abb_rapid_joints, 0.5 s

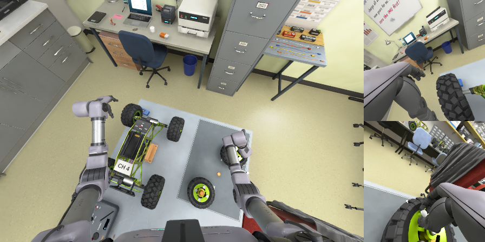R joints 4 9 63 -20 -91 132, 318 -444 857, 0 0 -100, -66 -75 0, 14, tips 14 33 124, 22 61 125, 5 63 124, -12 43 56, -28 40 51. L joints 22 22 82 23 -67 -3, 593 424 1073, 0 0 -100, -100 0 0, 96, tips 15 12 123, 26 -105 124, 5 -106 125, -16 -106 122, -40 -102 103. Torso joints 686. Base. Camera 216 -2 1773, 36 -1 -93, -4 -100 0
T_ROB_R: MoveAbsJ [4.0,8.6,63.0,-19.5,-91.4,132.4], vmax, fine, tool0;
T_ROB_R: g_MoveTo 13.6;
T_ROB_R: Set_thumb [13.9,33.1,124.2];
T_ROB_R: Set_index [21.7,60.5,124.8];
T_ROB_R: Set_middle [5.0,62.7,123.9];
T_ROB_R: Set_ring [-11.8,42.7,55.6];
T_ROB_R: Set_little [-27.8,40.5,50.5];
T_ROB_L: MoveAbsJ [21.5,21.7,82.2,22.7,-67.2,-3.1], vmax, fine, tool0;
T_ROB_L: g_MoveTo 96.0;
T_ROB_L: Set_thumb [15.0,12.0,123.1];
T_ROB_L: Set_index [25.9,-105.4,124.4];
T_ROB_L: Set_middle [5.0,-106.2,125.3];
T_ROB_L: Set_ring [-16.1,-106.3,121.7];
T_ROB_L: Set_little [-39.7,-102.0,103.2];
Set_torso [685.7];
Set_base [0.0,0.0,0.0];

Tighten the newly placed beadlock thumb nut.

T_ROB_R: MoveAbsJ [0.5,9.3,69.9,-20.0,-93.1,128.5], vmax, fine, tool0;
T_ROB_R: g_MoveTo 21.2;
T_ROB_R: Set_thumb [13.8,27.5,123.8];
T_ROB_R: Set_index [21.8,66.4,124.8];
T_ROB_R: Set_middle [5.0,68.2,124.9];
T_ROB_R: Set_ring [-11.8,41.7,57.6];
T_ROB_R: Set_little [-27.8,39.5,51.5];
T_ROB_L: MoveAbsJ [21.4,21.6,82.3,22.7,-67.3,-3.1], vmax, fine, tool0;
Set_base [0.1,-0.2,0.0];
